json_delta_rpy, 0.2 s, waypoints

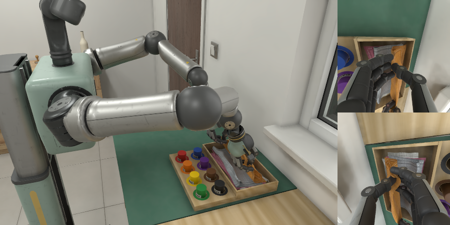R 650 -219 95, 41 0 -91, -91 1 -41, 0, tips 0 -3 142, 23 2 144, 0 14 148, -23 2 144. L 637 -34 100, 42 0 -91, 91 -1 42, 0, tips 0 3 142, 23 -10 143, 0 -13 148, -23 -2 144. Base. Camera 166 -887 721, 23 86 -46, 96 -27 -2

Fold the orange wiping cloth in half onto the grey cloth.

{"right": {"position": {"x": -17.1, "y": -0.9, "z": -5.5}, "rotation": {"roll": 0.4, "pitch": -0.2, "yaw": 0.0}, "thumb": {"thumb_x": 0.0, "thumb_y": 9.8, "thumb_z": -5.1}, "index": {"index_x": 0.0, "index_y": 0.5, "index_z": -0.1}, "middle": {"middle_x": 0.0, "middle_y": -14.1, "middle_z": -5.1}, "ring": {"ring_x": 0.0, "ring_y": -1.0, "ring_z": -0.4}}, "left": {"position": {"x": -13.6, "y": 0.2, "z": -11.0}, "rotation": {"roll": -0.2, "pitch": 0.2, "yaw": 0.0}, "thumb": {"thumb_x": 0.0, "thumb_y": -9.8, "thumb_z": -5.1}, "index": {"index_x": 0.0, "index_y": -0.1, "index_z": 0.0}, "middle": {"middle_x": 0.0, "middle_y": 13.9, "middle_z": -5.3}, "ring": {"ring_x": 0.0, "ring_y": 2.4, "ring_z": -1.1}}, "base": {"forward": 0.0, "left": 0.5, "turn_left": 0.0}}
